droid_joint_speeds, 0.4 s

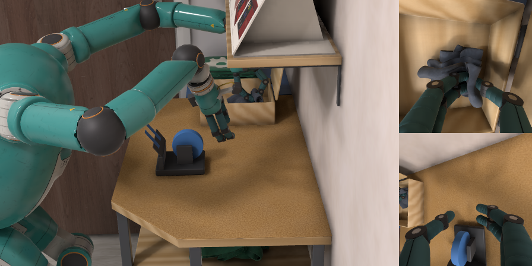R joints 113 81 -60 111 -84 71 -24, 569 -160 128, 37 35 -86, -5 -92 -39, 39, tips 0 -29 145, 12 27 146, -12 28 147. L joints 126 63 -88 73 -83 79 33, 677 240 49, 19 0 -98, 98 -7 19, 6, tips 0 23 144, 12 -1 145, -12 2 145. Torso joints 315. Base. Camera 471 -1645 774, 2 91 -41, 100 -4 -4

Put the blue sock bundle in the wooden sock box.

[-0.01, -0.27, -0.02, -0.02, -0.51, -0.27, -0.14, 0.69, 0.000, 0.000, 0.000, 0.000, 0.000, 0.000, 0.000, 0.000, 0.000, 0.02, 0.00, 0.01, -0.02, 0.01, 0.02, -0.01, 0.66, 0.000, 0.077, 0.030, 0.000, -0.116, 0.024, 0.000, -0.122, 0.025, 0.000, 0.000, 0.000, 0.000]
